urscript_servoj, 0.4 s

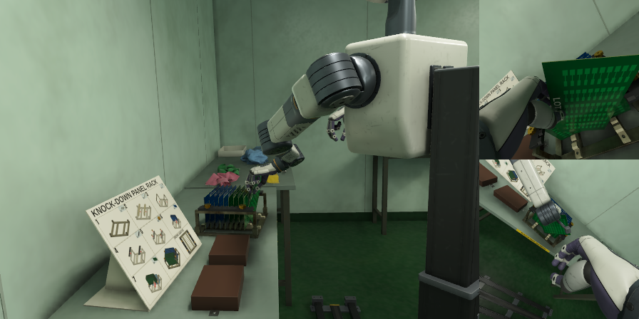R joints 70 79 -69 115 98 -58 -18, 479 -299 1175, 0 0 -100, 64 76 0, 11, tips 15 34 124, 23 60 125, 6 60 125, -10 40 66, -22 39 59. L joints 64 -10 -95 43 17 -91 112, 668 9 974, 24 26 -94, -66 -67 -35, 0, tips 13 -41 124, 23 -51 125, 2 -53 126, -10 -43 55, -22 -42 51. Torso joints 873. Base. Camera -450 847 1336, 81 -56 -16, -58 -82 -5
servoj([1.2242, 1.3795, -1.1965, 1.9997, 1.7141, -1.0072, -0.3134]) # right
rq_move(225) # right
set_thumb([0.015, 0.034, 0.124]) # right
set_index([0.023, 0.060, 0.125]) # right
set_middle([0.006, 0.060, 0.125]) # right
set_ring([-0.010, 0.040, 0.066]) # right
set_little([-0.022, 0.039, 0.059]) # right
servoj([1.1153, -0.1798, -1.6569, 0.7589, 0.2901, -1.5954, 1.9551]) # left
rq_move(255) # left
set_thumb([0.013, -0.041, 0.124]) # left
set_index([0.023, -0.051, 0.125]) # left
set_middle([0.002, -0.053, 0.126]) # left
set_ring([-0.010, -0.043, 0.055]) # left
set_little([-0.022, -0.042, 0.051]) # left
set_torso([0.873])
set_base([0.000, 0.000, 0.0000])

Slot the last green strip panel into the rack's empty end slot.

servoj([1.2239, 1.3777, -1.1967, 1.9964, 1.7148, -1.0076, -0.3152]) # right
rq_move(224) # right
set_middle([0.006, 0.061, 0.125]) # right
set_ring([-0.010, 0.040, 0.065]) # right
set_little([-0.021, 0.039, 0.060]) # right
servoj([1.1254, -0.1598, -1.6381, 0.7972, 0.3076, -1.6056, 1.9389]) # left
rq_move(254) # left
set_thumb([0.022, -0.063, 0.115]) # left
set_index([0.020, -0.040, 0.121]) # left
set_middle([0.005, -0.038, 0.117]) # left
set_ring([-0.010, -0.044, 0.055]) # left
set_base([0.000, 0.000, -0.0002])
